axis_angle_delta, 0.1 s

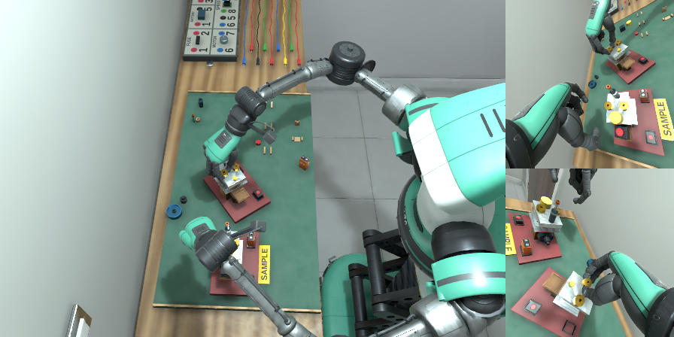R 585 -162 146, 0 0 -100, 78 63 0, 11, tips 14 33 124, 24 59 125, 6 59 124, -10 40 59, -21 39 54. L 605 75 183, 0 0 -100, -50 87 0, 38, tips 15 -10 114, 15 -83 115, 6 -43 74, -10 -41 66, -22 -39 60. Base. Camera 488 522 1157, 2 -57 -82, -100 -2 0

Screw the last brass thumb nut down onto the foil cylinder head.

right position: 0.0 0.1 0.1; rotation: 0.00 0.00 -1.00 27.5; gripper: 0.0; thumb: 0.3 1.8 -0.6; index: -0.2 -0.9 -0.3; middle: 0.0 -0.7 -0.3; ring: 0.0 0.1 -0.2; little: 0.0 0.1 -0.2
left position: 0.0 0.0 0.0; gripper: 3.8; thumb: 0.0 0.0 0.0; index: 0.0 0.0 0.0; middle: 0.0 0.0 -0.1; ring: 0.0 0.0 0.0; little: 0.0 0.0 0.0
base: 0.0 0.0 0.0
